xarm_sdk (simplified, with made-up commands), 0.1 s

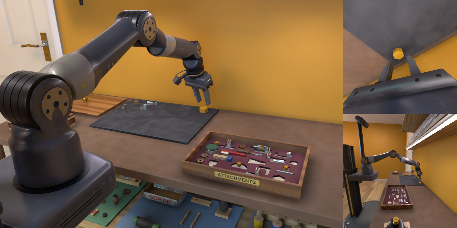R 788 -76 57, 27 -11 -96, 37 93 0, 40. Base. Camera -373 -537 515, 82 43 -38, 44 -89 -6
arm.set_servo_cartesian([787.8, -75.6, 57.4, -179.9, 17.2, 158.5])
arm.set_gripper_position(312)
base.move(0.0, 0.0, 0.0)

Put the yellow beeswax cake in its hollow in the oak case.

arm.set_servo_cartesian([787.4, -76.6, 57.4, -180.0, 17.2, 158.5])
